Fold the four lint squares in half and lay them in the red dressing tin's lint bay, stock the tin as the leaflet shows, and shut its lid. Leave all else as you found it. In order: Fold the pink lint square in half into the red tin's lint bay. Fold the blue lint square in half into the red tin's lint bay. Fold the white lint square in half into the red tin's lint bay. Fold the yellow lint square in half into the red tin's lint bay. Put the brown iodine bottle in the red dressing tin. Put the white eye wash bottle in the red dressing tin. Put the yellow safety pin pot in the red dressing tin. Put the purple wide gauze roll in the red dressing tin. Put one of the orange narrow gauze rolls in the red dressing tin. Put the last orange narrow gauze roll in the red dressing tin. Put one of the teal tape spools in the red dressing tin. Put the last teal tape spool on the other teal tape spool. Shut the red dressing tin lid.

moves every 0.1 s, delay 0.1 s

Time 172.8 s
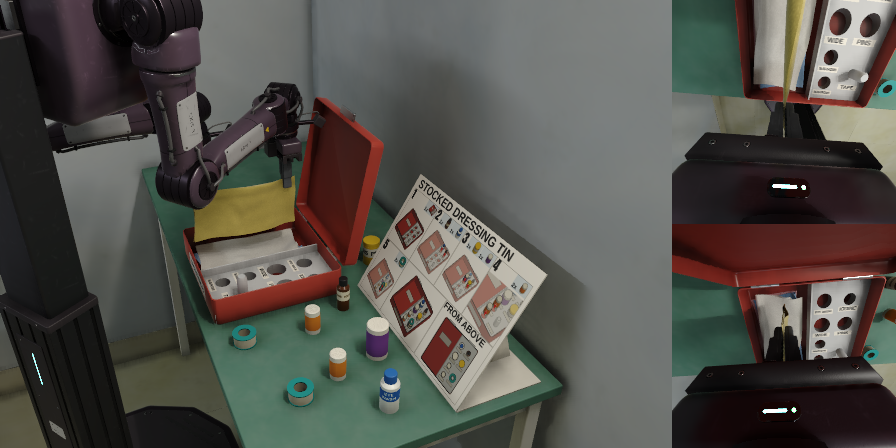C530 R469669584500600500540500408003e431625503 L422669564500600500540500408003e336625549

hold
hold
hold
hold
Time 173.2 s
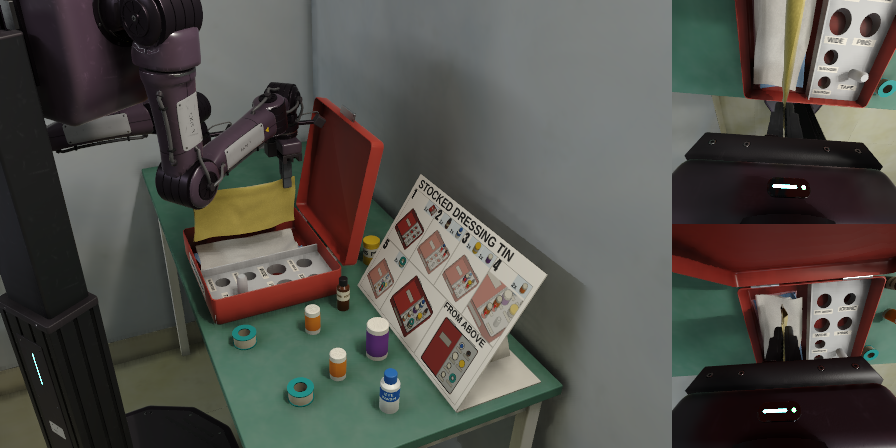C530 R469669584500600500540500408003e431625503 L422669564500600500540500408003e336625549

hold
hold
hold
hold
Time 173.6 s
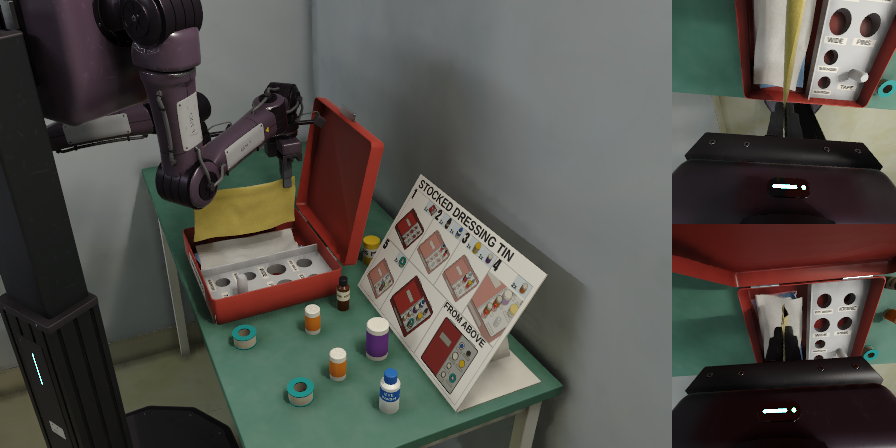C530 R469669584500600500540500408003e431625503 L422669564500600500540500408003e336625549

hold
hold
R502504495 L502504495
R505509490 L505510490
R508515485 L508516485
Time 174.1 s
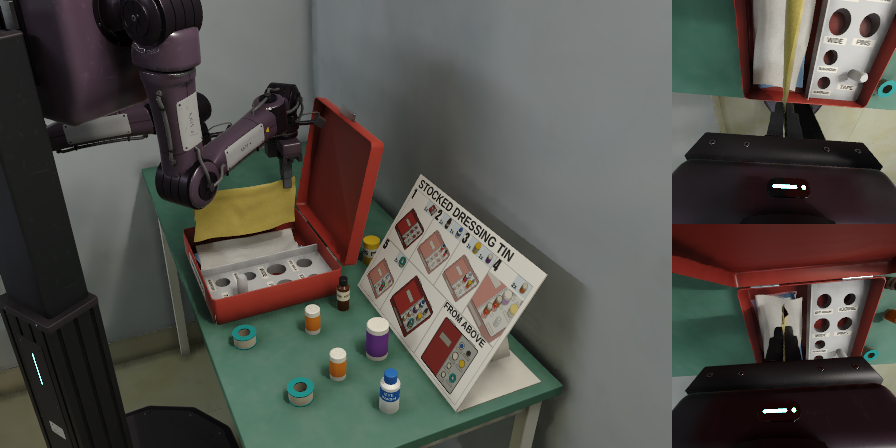C530 R470671583500600500540500408003e431625501 L423671563500600500540500408003e337625551

R510520481 L509519482
R509521481 L509521482
R507520483 L507520483
R503515490 L503515490
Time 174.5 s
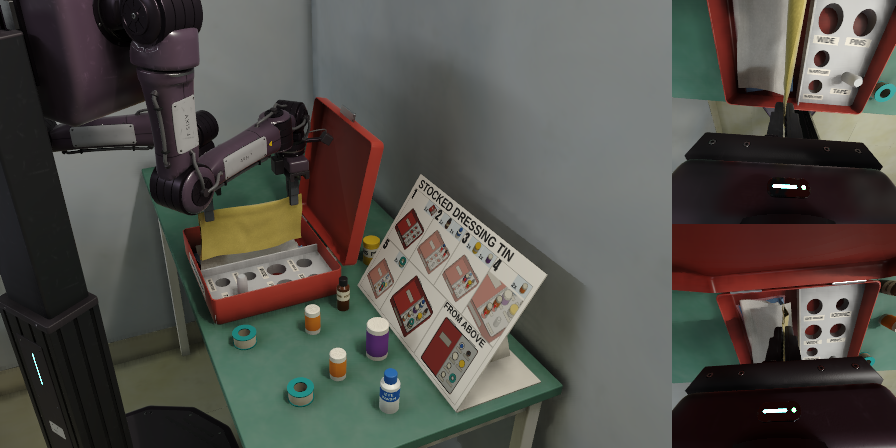C530 R474679576500600500540500408003e429625496 L427680555500600501540501408003e339625556

R499509496 L500509497
R498505500 L498505500
R498503501 L498504500
R498505503 L498506502
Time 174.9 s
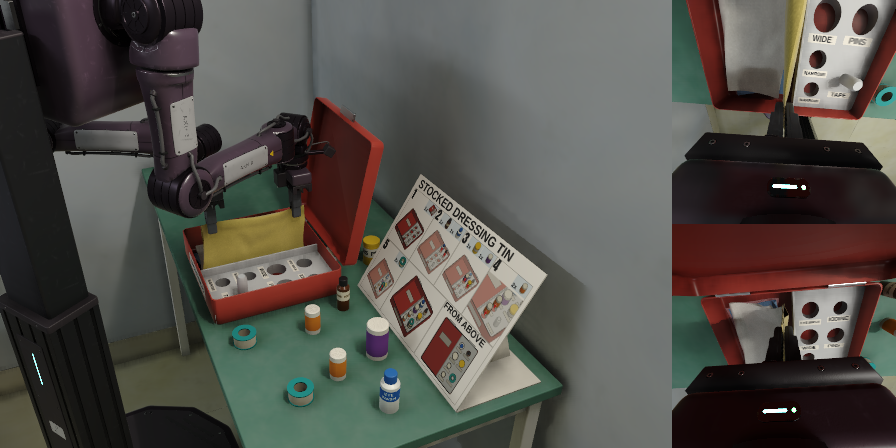C530 R475684574500600500540500408003e430625495 L428684554500600500540500408003e339625558

R497508505 L497508505
R496509508499501499500 L495509509499500499500
R494509511498501499500 L493509512498500499500
R493509513498500499500 L493509512497500499500
